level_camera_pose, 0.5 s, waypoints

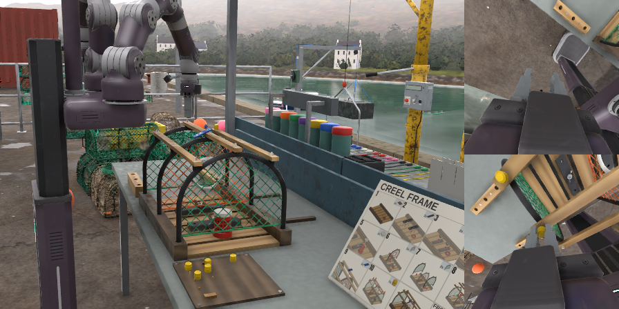R -163 235 1812, -1 100 -1, -9 -1 -100, 17. L -614 122 1989, 0 100 1, 64 0 -77, 40. Base. Camera 591, 0 21 98, 100 -2 0
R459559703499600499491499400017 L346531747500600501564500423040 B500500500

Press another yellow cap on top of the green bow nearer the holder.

R458560703500600500490500400000 L346531747500600501564501423040
